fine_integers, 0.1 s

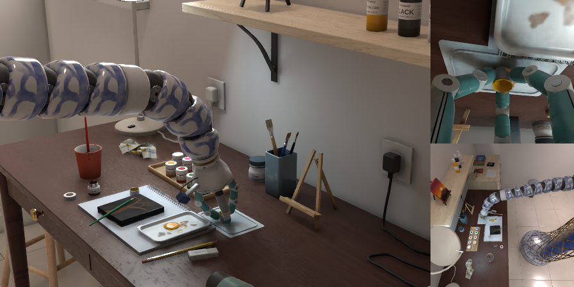R 718 477 23, 19 28 -94, -45 88 17, 21, tips 0 -18 146, 16 10 146, -17 10 146. Camera 997 -959 711, -19 92 -33, 98 19 -2
71803,47711,2295,-6428,28020,3390,2121,0,-1750,14634,1582,985,14615,-1692,1003,14623

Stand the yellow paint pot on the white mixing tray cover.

71828,47763,2316,-6435,28001,3377,1946,0,-1753,14634,1583,985,14616,-1692,1003,14623
